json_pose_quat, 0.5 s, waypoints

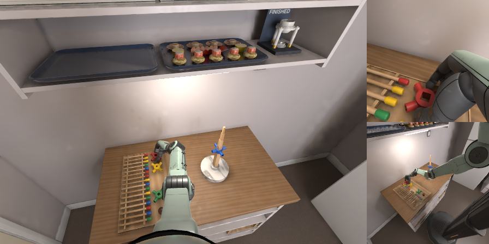R 782 43 36, -1 49 -87, 100 2 0, 28, tips 20 23 149, 20 89 150, 8 52 89, -13 48 80. Base. Head -11 43. Camera 112 -16 948, 72 -14 -68, -19 -98 0
{"arm": {"position": [0.782, 0.043, 0.036], "rotation": [0.180, -0.677, -0.692, -0.176], "gripper": 0.028, "thumb": [0.020, 0.023, 0.149], "index": [0.020, 0.089, 0.150], "middle": [0.008, 0.052, 0.089], "ring": [-0.013, 0.048, 0.080]}, "base": [0.000, 0.000, 0.000], "head": [-0.191, 0.752]}

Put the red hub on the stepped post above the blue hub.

{"arm": {"position": [0.781, 0.043, 0.033], "rotation": [0.180, -0.678, -0.691, -0.176], "gripper": 0.007, "thumb": [0.020, 0.034, 0.147], "index": [0.021, 0.076, 0.149], "middle": [0.008, 0.052, 0.086], "ring": [-0.013, 0.048, 0.077]}}
